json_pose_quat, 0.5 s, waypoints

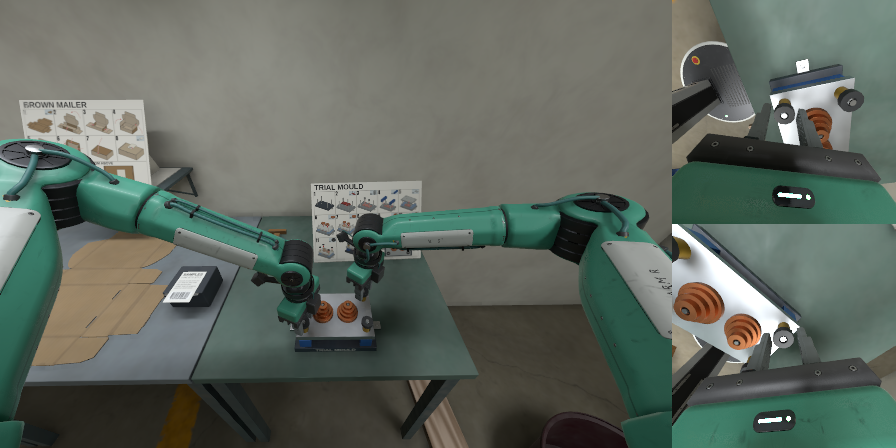R 543 -84 110, 0 -1 -100, 78 -63 1, 37. L 451 76 108, -1 0 -100, 92 -39 -1, 38. Base. Camera 143 -1 637, 81 -1 -59, -1 -100 0
{"right": {"position": [0.543, -0.084, 0.110], "rotation": [0.005, 0.902, 0.432, 0.000], "gripper": 0.037}, "left": {"position": [0.451, 0.076, 0.108], "rotation": [0.002, -0.832, -0.554, 0.002], "gripper": 0.038}, "base": [0.000, 0.000, 0.000]}

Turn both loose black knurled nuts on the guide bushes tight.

{"right": {"position": [0.542, -0.084, 0.110], "rotation": [0.004, 0.524, 0.851, -0.004]}, "left": {"rotation": [0.004, -0.400, -0.916, 0.000]}}
